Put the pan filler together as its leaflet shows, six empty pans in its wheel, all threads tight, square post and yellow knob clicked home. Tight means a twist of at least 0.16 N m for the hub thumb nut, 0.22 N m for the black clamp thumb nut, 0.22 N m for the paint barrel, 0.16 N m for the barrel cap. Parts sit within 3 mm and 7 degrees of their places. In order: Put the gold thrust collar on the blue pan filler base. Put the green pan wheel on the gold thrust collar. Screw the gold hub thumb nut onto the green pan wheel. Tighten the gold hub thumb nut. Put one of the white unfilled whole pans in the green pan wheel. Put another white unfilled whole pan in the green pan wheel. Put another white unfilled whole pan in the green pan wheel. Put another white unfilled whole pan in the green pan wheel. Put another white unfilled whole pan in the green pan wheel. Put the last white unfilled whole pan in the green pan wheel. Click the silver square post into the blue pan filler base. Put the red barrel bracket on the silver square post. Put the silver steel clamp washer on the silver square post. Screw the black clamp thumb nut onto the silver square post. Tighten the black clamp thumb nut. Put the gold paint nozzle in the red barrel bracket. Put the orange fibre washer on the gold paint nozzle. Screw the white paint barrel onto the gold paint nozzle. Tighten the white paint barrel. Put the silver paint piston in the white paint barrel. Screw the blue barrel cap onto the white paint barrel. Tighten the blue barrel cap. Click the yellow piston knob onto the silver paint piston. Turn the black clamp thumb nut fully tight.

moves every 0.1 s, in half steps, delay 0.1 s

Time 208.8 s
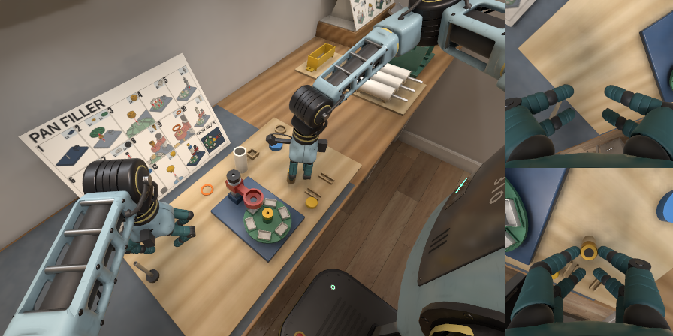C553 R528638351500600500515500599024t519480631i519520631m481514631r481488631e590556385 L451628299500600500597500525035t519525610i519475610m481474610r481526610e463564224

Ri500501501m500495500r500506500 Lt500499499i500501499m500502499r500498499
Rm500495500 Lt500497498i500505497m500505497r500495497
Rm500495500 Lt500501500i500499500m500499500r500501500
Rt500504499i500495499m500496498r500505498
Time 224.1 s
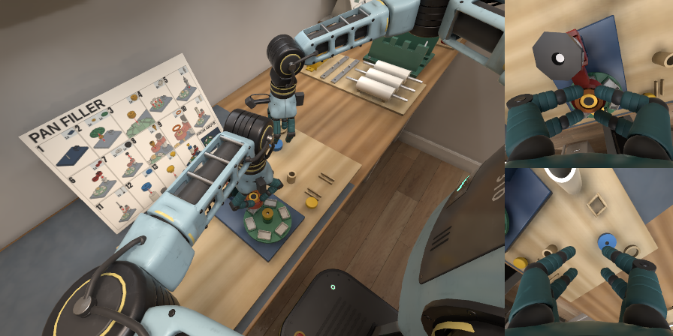C553 R516624375500600500487500599036t519474631i519526631m481526631r481474631e589551385 L497631325501600500588499547012t519514609i519486609m481485609r481515609e468570255

Lt500501500i500499500m500499500r500501500
L500498498t500504500i500497500m500497500r500504500
L500496498t500506500i500494500m500495500r500506500
L500494498r500504500
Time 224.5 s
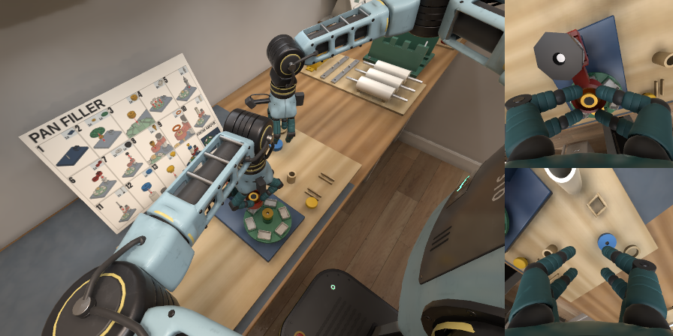C553 R516624375500600500487500599036t519474631i519526631m481526631r481474631e589551385 L497630325501600500588499547016t519516609i519484609m481484609r481517609e468569254

L500492498
L502490498
L502492498
hold
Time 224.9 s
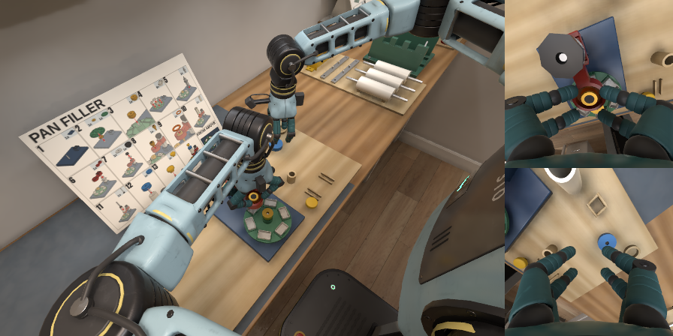C553 R516624375500600500487500599036t519474631i519526631m481526631r481474631e589551385 L497629325501600500588499547024t519520609i519480609m481480609r481520609e468569254

hold
hold
R486486491500472500500 L497476493
R465474482500442500500 L488454487
R433474470500420500500e434494474 L465436470
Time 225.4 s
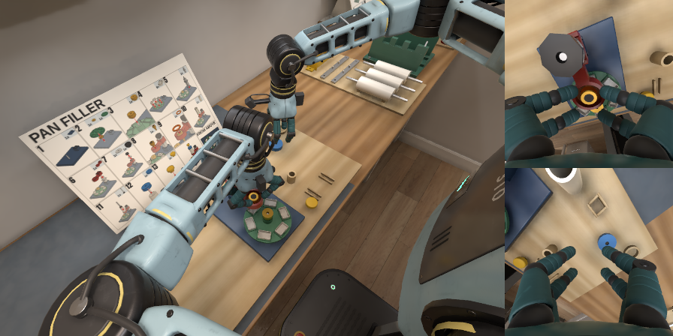C553 R515624375500600500484500599036t519474631i519526631m481526631r481474631e589551385 L497628325501600500588499547024t519520609i519480609m481480609r481520609e467569254

R407484458500414500500e409500458 L440434453
R390494450500414502500e393510445 L420448434
R388502450500414502500e393518435 L406464423
R411514459502414502500e413520439 L399480417
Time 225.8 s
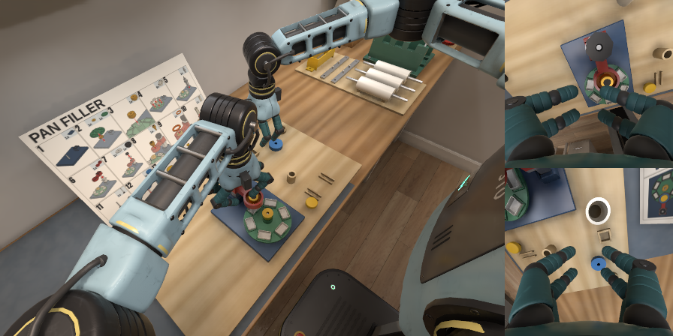C553 R501621369501600499439501579036t519474631i519526631m481526631r481474631e575551379 L488617319501600501588499547024t519520609i519480609m481480609r481520609e464563245

R439524471502418502500 L397488417
R469520483502444502500 L397494417498500502500
R489510494502472502500 L399498417
L399500417
